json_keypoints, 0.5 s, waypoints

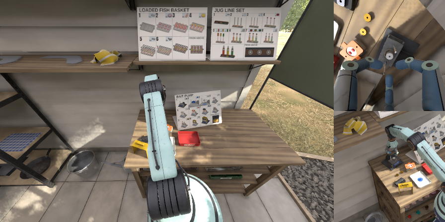R 70 -655 140, 0 0 -100, 13 -99 0, 32, tips 0 -24 133, 21 12 132, -21 12 132. Base. Head -90 38. Camera -26 124 718, 0 -79 -61, -100 0 0
{"arm": {"points": [69.6, -655.1, 260.3, 66.3, -629.1, 140.3, 73.2, -680.6, 140.2], "thumb": [0.0, -24.1, 132.7], "index": [20.7, 12.2, 132.2], "middle": [-20.6, 11.8, 132.3]}, "base": [0.0, 0.0, 0.000], "head": [-1.567, 0.655]}

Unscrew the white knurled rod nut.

{"arm": {"points": [70.3, -657.4, 187.8, 69.2, -630.8, 67.8, 71.7, -683.2, 67.7], "thumb": [0.0, -24.4, 132.2], "index": [20.7, 12.3, 132.3], "middle": [-20.8, 12.1, 132.4]}, "base": [-0.1, 0.1, 0.000]}
